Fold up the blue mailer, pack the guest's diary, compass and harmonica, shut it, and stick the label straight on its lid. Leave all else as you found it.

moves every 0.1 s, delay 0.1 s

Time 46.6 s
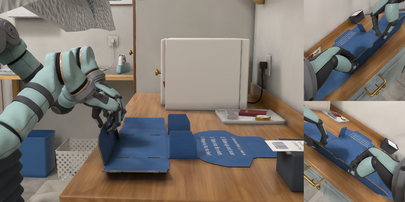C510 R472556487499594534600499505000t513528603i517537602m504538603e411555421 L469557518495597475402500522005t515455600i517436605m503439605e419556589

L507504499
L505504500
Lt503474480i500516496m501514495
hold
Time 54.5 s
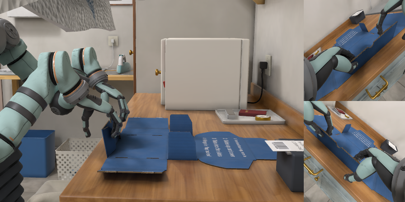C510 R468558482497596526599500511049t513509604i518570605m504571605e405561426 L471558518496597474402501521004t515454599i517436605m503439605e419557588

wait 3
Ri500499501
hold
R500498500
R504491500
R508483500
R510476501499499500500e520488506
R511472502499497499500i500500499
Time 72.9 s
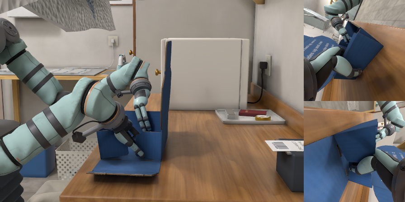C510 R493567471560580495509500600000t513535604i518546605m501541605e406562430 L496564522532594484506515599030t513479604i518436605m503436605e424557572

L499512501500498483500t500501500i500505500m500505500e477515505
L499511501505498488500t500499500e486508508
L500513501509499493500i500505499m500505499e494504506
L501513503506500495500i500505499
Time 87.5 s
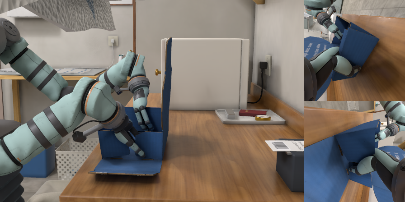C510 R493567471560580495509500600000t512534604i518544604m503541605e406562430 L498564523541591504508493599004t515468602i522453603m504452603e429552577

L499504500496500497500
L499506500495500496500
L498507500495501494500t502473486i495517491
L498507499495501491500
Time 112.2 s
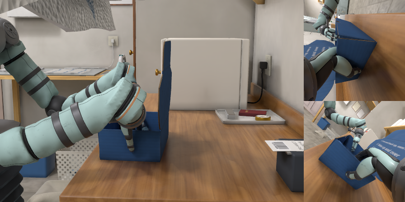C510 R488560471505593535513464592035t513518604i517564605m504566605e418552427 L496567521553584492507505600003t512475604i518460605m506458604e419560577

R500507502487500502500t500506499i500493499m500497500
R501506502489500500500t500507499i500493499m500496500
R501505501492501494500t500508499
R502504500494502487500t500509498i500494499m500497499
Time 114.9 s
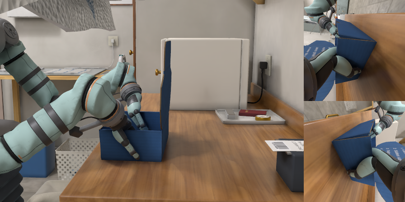C510 R491567470551586493514499599022t513524604i518559605m503558604e407561429 L496567522553584492507505600003t512475604i518460605m506458604e419560577

R501499498499500501500t503532485i499475491m500489497
R500498499t503533483i498476490m501490497
R500498499t502534482i496477490m501491497
R500497499500499501500t502535481i496480491
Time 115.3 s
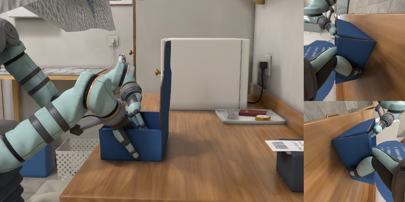C510 R491567469549587492515501599011t515527604i521550604m503551603e408560428 L496567522553584492507505600003t512475604i518460605m506458604e419560577

R500496499
R500496499
R500496499501499500500
Rt502533481i499484492m500496499
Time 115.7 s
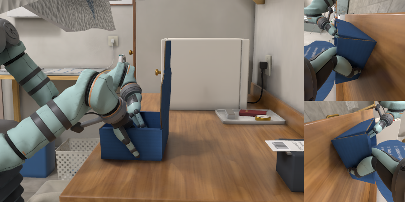C510 R491566469548587490516503599006t515529604i517547603m504548602e409559428 L496566522553584492507505600003t512475604i518460605m506458604e419560577

R499497500
hold
Rt501535480i495483492m500492497
hold
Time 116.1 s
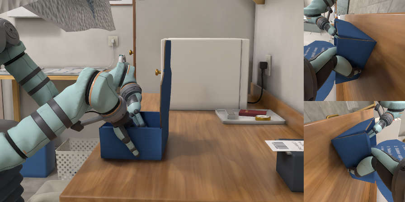C510 R491566469547588490516503599004t515530603i522545603m504547603e410559428 L496566522553584492507505600003t512475604i518460605m506458604e419560577

hold
hold
R500498500
R500498499
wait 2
R499502500502499497500
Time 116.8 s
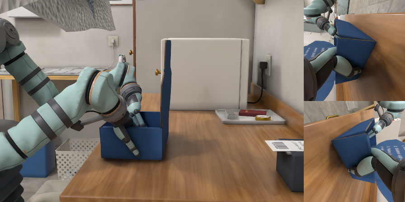C510 R491565469547588490516503599003t514530604i518546604m504547603e410559427 L496566522553584492507505600003t512475604i518460605m506458604e419560577

R499506500503499495500
R499508500504499493500
R499509501504499493500
R499509500t504535480i498482490
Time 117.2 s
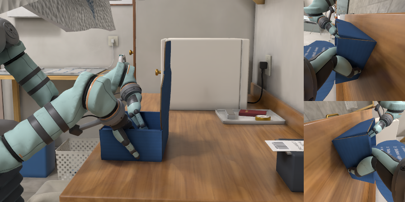C510 R491567469550586492516500599003t513529604i518545604m504546603e407560428 L496566522553584492507505600003t512475604i518460605m506458604e419560577

R499509500502497495500
hold
hold
Rt503528487i499487493m500495497
Rt501510497i500495498m500498499
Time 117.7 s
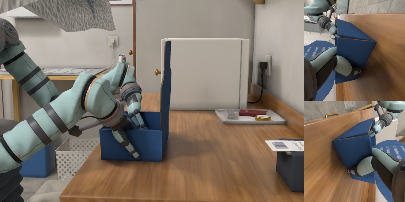C510 R491567469550586492517499599003t513529604i518544603m504546603e407561428 L496567522553584493507505600003t512475604i518460605m506458604e419560577

Rt500499500i500501500m500501500
R500509499i501502500m500502500
Rt500500499i500503500m500503500
Rt500500499i500503500m500503500
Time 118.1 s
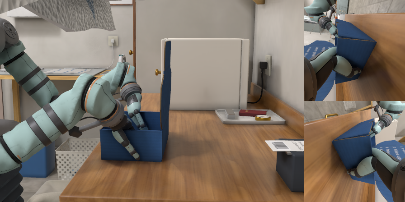C510 R491567470551586494516498599008t513525605i518545603m504546603e407561428 L496567522553584493506505600003t512475604i518460605m506458604e419560577

Rt500496499i500506501m500506501
Rt500493500i500510502m500510502
Ri500510502
Rt500497500i500507501
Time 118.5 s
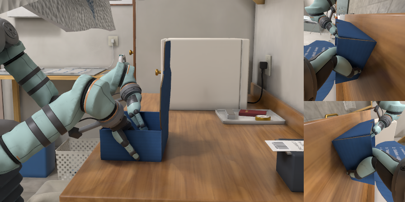C510 R491567470551586494515498599019t513521604i518552604m504553604e406561428 L496567522553584492507505600003t512475604i518460605m506458604e419560577

Rt501500500m499503501
Rt500501500i500502500
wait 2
R500509498
hold
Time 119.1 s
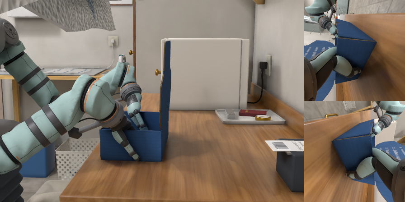C510 R491567470552585494515497599028t513519604i518559605m503559605e406561428 L496567521553584492507505600003t512475604i518460605m506458604e419560577

R500510498500499495500
R500510498
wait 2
Lt502480493i499512494m498505497
Lt500499500i500501500m500501500
Lt500501500i501499500m501499500
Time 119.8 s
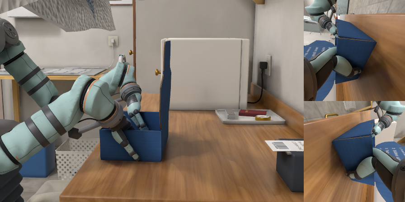C510 R491567470552585494515497599028t513519604i518559605m503559605e406561429 L496567521553584492507505600004t512475604i516459605m505458604e419560577

Lt500501500i501499500m501499500
Lt500501499i501496500m501498499
Lt501502500i500495500m501496500
Lt501506500i501484499m501489501
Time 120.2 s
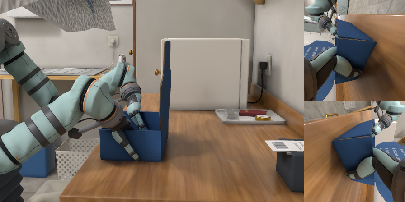C510 R491567470552585494515497599028t513519604i518559605m503559605e406561429 L496567521553584492507505600009t512478604i518458605m507456604e419560577

Lt501508500i501478497m499486501
Lt500504500i500484498m498489501
Lt500499500i499493500m497494500
Ri500501500
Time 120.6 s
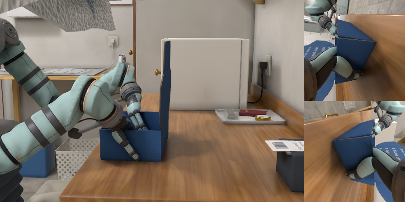C510 R491567470552585494515497599028t513519604i518559605m503559605e406561429 L496567521553584492507505600030t513484604i518441604m506443605e419560577

Lm498499500
hold
L501508501500501497500t500499500
L501509501
L502509501500501497500
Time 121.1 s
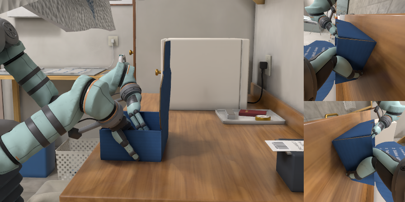C510 R491567470552585494515497599028t513519604i518560605m503559605e406561429 L496567521553584493507504600029t513482604i517440605m504441605e419560577

L502510501500501496500
Ri500499500
L502510502
hold
hold
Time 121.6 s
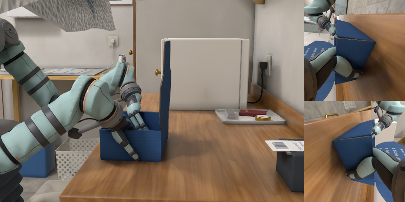C510 R491567470552585494515497599028t513519604i518559605m503559605e406561429 L496567521553584493507503600028t513481604i517440605m504441605e419560577

Rt500503500i500497500m500497500 Lt500498500i500501500m500502500
Rt500504499m500498499 L502510501499501496500t500496500i500503500m500503500
Rt502518495i500488497m501494498 Lt500499500i500501500m500501500
Rt503531488i499480492m501490496 Lt501492498i500505499m500502499
Rt504533485i499479491m500489496 Lt500499500i500501500m500501500
Rt503529487i500489495m500493498 L502510502t501492498i500504499m500502499
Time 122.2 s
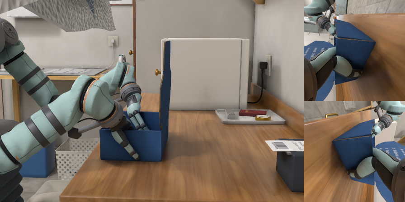C510 R491567470552585494515498599012t513525603i517547602m504553603e406561429 L496567521554584494507503600023t513478604i517443605m504443605e419560577

Rt500496501i501515505m500507503 Lt502479493i500511496m500506498
R500511499502498495500t500495501i502517505m500509504 Lt504468485i500519492m500511496
Rt500495501i502517505m500508503 Lt503471486i500514494m500508497
Rt500497501i501504501 Lt500504502i500489505m500495503
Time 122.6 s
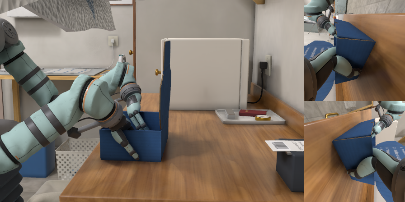C510 R491567470552585493516498599018t513523604i517554605m504553604e406561429 L496567522554584495507502600009t513474603i517455601m504449602e419560577

R501510498 Lt499505502i500485506
Rt500501500 Lt500506502i500485505
Ri500501500 Li500495501
R502500500500500500500t500503499i500500501 L502500500500500500500t500501500i500501500m500499500
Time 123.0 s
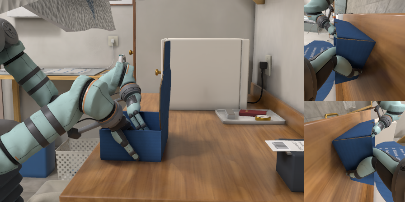C510 R491567470553585494516497599023t513520605i518557605m504556605e406562429 L496567522554584495507502600022t512478605i518443606m504445605e419560577

Ri500500501 Lt500499499
R501501500i500499500
Rt500502500 Lt500498500
Ri500499499 Lt500499500
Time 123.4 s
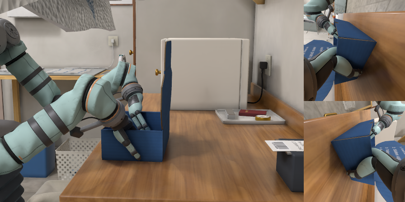C510 R491567470551586494516497599022t513522604i518557606m504556605e407561428 L497567521552585495506502600022t513478604i518444606m504444605e420559577

hold
R497505499500499498500 L498505500499501498500t500499500
R496510497501499495500 L498510501498501496500
R496508496501499497500 L499508502498501498500
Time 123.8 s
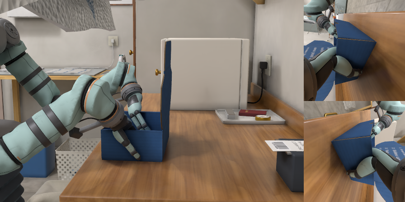C510 R491567470553585494515497599021t512522605i518556605m504556605e406561428 L496567521554584494507502600022t513478605i518444606m504444605e419560577

R498503495502499502500 L501503503498502503500
R501498494504499504500t501503499 L502498504497502505500
R500493494505499505500 L502492504497501506500t500498499
R498490496504500508500t501500500 L499489503498499509500t500499500
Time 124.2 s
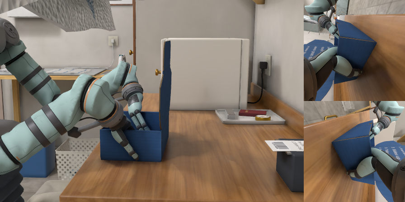C510 R490567469549587496516496599020t512523604i518556605m504556605e407561427 L496567522549587492508504600021t513477605i518444606m504444605e421558578

R495489499503502512500t500498500 L496489501500498512500t500501500
R493490500502503514500e515488497 L494491501501497514500t500501500
R494492500501504515500e515487498 L493492501501496515500
R495493500501504516500e515485497 L494492501502496516500
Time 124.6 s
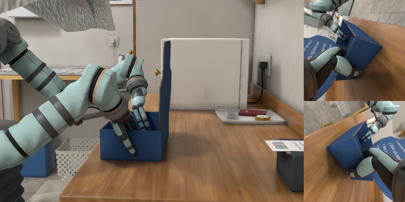C510 R488563468533594499519494598020t513523604i518556605m504556605e412556424 L495563523533594494503506600021t513477604i518444606m504444605e427553580

R495493500501504516500 L495492501503497516500
R494493500501504515500 L495494501502497515500e513486498
R494493500502503514500 L495494501502496514500e511488497
R496495501501502510500 L496495500502497509500
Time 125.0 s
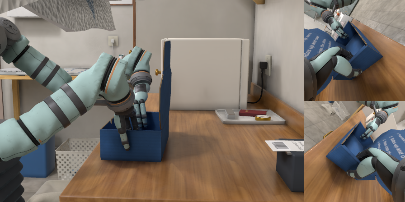C510 R486560468510600499526498596021t513523604i518556605m504556605e418549422 L492560523510600498497502600021t513477604i518444606m504444605e433546581

L497497500
L498499501500500501500
hold
L499499500
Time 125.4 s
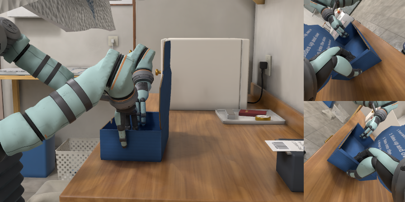C510 R485559469501600500528500596021t513522604i518556605m504556605e420547421 L491559523501600500494500600021t513477604i518444606m504444605e435544581

hold
hold
R498500500 L498499499
hold
hold
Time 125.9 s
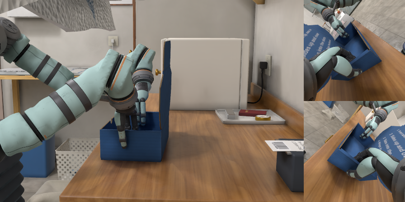C510 R485560469501600500528500596021t513522604i518556605m504556605e420547421 L491559523501600500494500600021t513477604i518444606m504444605e435544581

Lt500499500i500503499m500501500
Rt500504500i500496500m500496500 Lt500495500i500507499m500505500
Li500506500
Ri500496500m500495500 Lt500496500i500504500m500505500
Rt500503500i500495500m500495500 Lt500496500i500505500m500505500
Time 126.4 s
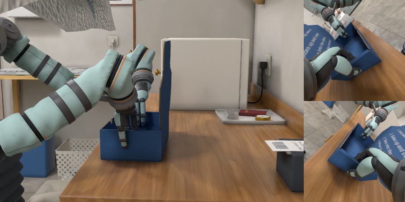C510 R485560469501600500528500596015t513525604i518553605m504553605e420547421 L491559523501600500494500600013t513474604i518449605m504448605e434544581

Rt500503500m500495500 Lt500496500i500505500m500505500
Ri500495500m500501500 Lt500501500i500505500m500500499
Rt500503501i500495500 Lt501491497i499506498m500504498
Rt500501500i500498499m500497499 Lt503477490i499514493m500509495
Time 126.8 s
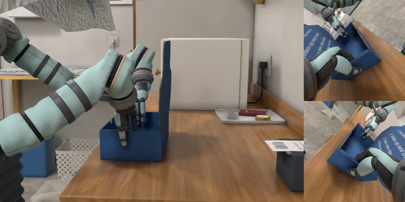C510 R484560469501600500528500596009t513528604i518549606m504551606e420547421 L491559523501600500494500600008t513472605i518453606m504450606e434544581

Rt501515494i499489495m500492497 Lt505466482i498521488m501513494
Rt503528486i498481490m500488495 Lt505465480i498522487m501513493
Rt505533480i498477487m500487493 Lm500514493
Rt505532481i498478488m501487494
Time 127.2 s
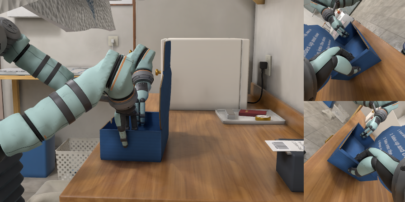C510 R485560469501600500528500596005t513530604i518546605m503549605e420547421 L491559523501600500494500600004t513470604i518455605m505452605e434544581

Rt505532481i497477487
Rm502486494 Lt508466480
R500499504500498500500i498477487 L496498505500498500500
R502499509500495500500 L493499512500495500500
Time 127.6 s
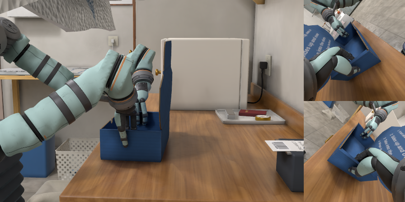C510 R485560469501600500528500596003t513531603i518546605m505549605e420547421 L490559523501600500494500600004t511470604i518455605m500452605e434544581

R501498509500496500500 L494499511500495500500
hold
L498499501500499500500
R499499499
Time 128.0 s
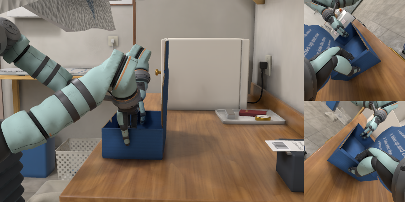C510 R485560472501600500523499597003t513531603i518546605m506549605e421546423 L489559527501600499490501599004t511470604i518455605m500451605e432546584

L499498500
B505502499
Rt506532481m498486492 B516506497
B529511494
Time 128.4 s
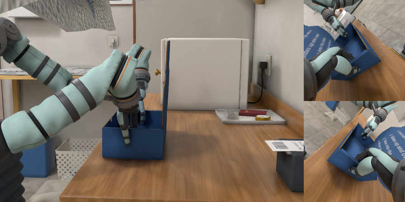C510 R486559472501600501524499597003t513531603i518546605m506549605e422546423 L489559526501600500490501599004t511470604i518455605m500451605e433546584

B540515492
B548518491
L502500502 B551519490
B549518490
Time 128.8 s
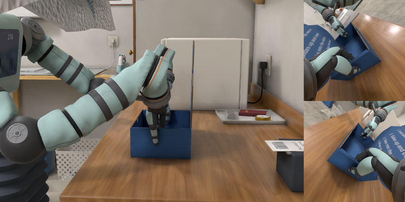C510 R506560474501600501526499597003t513531603i518546605m506548605e438546427 L510560529501600499492501600004t511470604i518455605m500451605e452546587

B543516491
Lt507466480m504515492 B533513494
B520508496
hold
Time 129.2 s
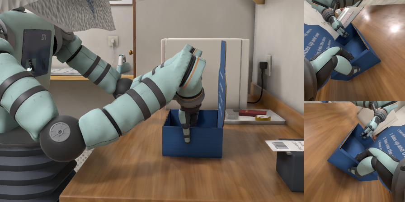C510 R523560476501600500528500596003t513531603i518546605m506548605e455546430 L529560531500600499495501600004t511470604i518455605m501452605e473546591

hold
hold
hold
Rt507532481
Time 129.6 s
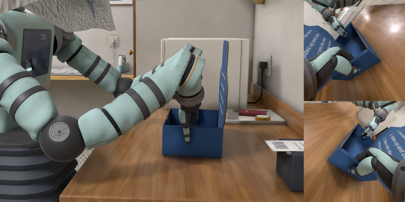C510 R522559476501600500529499596003t513531603i518546605m506549605e456546431 L528559530501600500495501600004t511469604i518455605m501451605e475546591

hold
hold
hold
R498498500t506530484i498480489m498486493 Lt506469484i498520489m503514493
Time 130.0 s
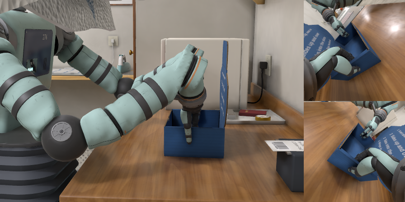C510 R523560476501600500529499596003t513531603i518546605m506548605e456546431 L529560530501600499495501600004t511470604i518455605m501451605e475546591

Rt503514494i499490496m499494497 Lt503485495i499510496m502506498
Rt501500500i500501500m501500500 Lt499500500i499500500m499500500
Rt501499500m503501500 Lt499501500i500499500m496499500
Rt500499500i500502500m502501500 Lt499501499i500499499m498498499
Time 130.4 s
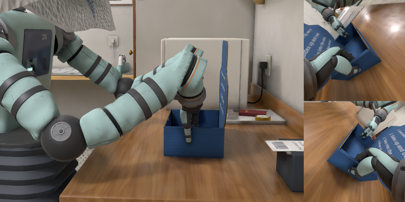C510 R523560476501600500528499596006t513530604i518547605m504549605e456546431 L529559530501600499494501600006t512471604i518454605m504451606e475546591

Rt500499500i500502500m501502500 Lt500501499i500498499m499498499
Rt500497500i500503500m501503500 Lt500503500i500497500m499496500
Rt500490500i500511500m500510499 Lt501509500i500489500m500490500
Rm498509499 Lt501513500i500485500m501487500
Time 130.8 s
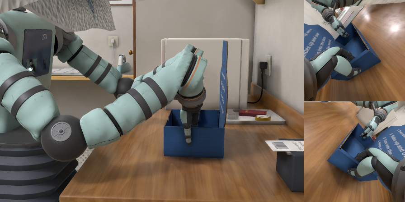C510 R523560476501600500529500596011t513528604i518550605m506552606e456546431 L529559530501600500494500600011t511473604i518451605m501448605e475546591

Rm498506500 Lt501510500i500488500m502491500
Rm498502500
hold
Rm499500500
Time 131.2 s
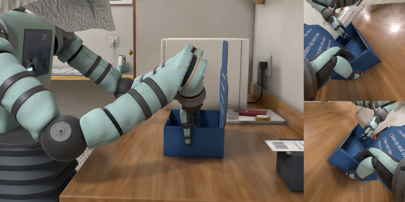C510 R523560476501600500529500596029t513519604i518560605m505560605e456546431 L529559530501600500494501600036t512484604i518437605m503436605e475546591

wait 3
R499498500 L499498500
R499491500 L499490500
R499480500 L499478500
R498473499 L499470502500499500500
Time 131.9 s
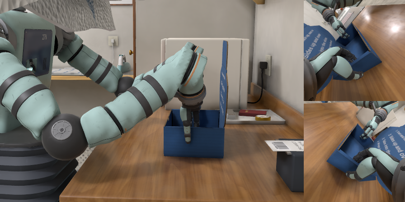C510 R523557476501600500529500596029t513518604i518560605m504561605e457546430 L529557530501600500494500600037t512485604i518437605m503436605e476545591

R498470499500501500500 L498465504500498500500
R496469496501505500500 L497468511499492499500
R493471491502510499500e500492489 L497473520499485499500e498494518
R491474487502513499500 L496477526499482499500
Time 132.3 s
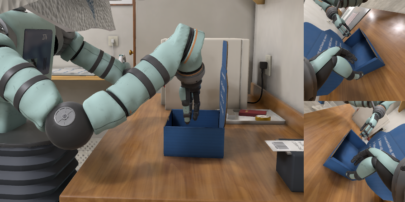C510 R522546475501600501532499595029t513518604i518560605m504561605e460539426 L529545533502600499488501599037t512485604i518437605m503436605e480538596

R490478485502516499500 L495481527499482499500
R490480484502517499500 L497483525499482499500
R490480483502516499500 L499484524499482499500
R490479484502516499500 L501486523499482499500e494495515
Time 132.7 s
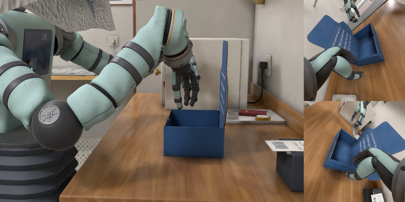C510 R518535468504600503556495583029t513518604i518560605m504561605e456537418 L527535546504600498458503591037t512485604i518437605m503436605e476536607

R491480484502517499500 L503488521499482499500e494496512
R491481484502516499500 L505489520500481499500e496495511
R491482486502515499500 L507490520500481499500
R494487491501510500500 L509493518499482499500
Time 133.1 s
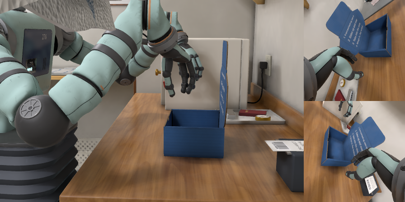C510 R514527461507600505575492566029t513518604i518560605m504561605e452533410 L530530555506600498434505575037t512485604i518437605m503436605e473533614

R497494496e500499500 L511494517499482498500
Re501503503 L512494516500482498500
R499499501500500500500 L513495516500481499500
R499499500 L513495516499481499500
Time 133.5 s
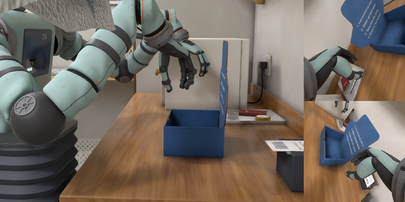C510 R513525459507600505579491561029t513518604i518560605m504561605e451532408 L535528563508600499415507553037t512485604i518437605m503436605e472531618

L512495515499482498500e502498499
L512495515500482498500e503499497
L513495515500481498500
L513495515499481498500
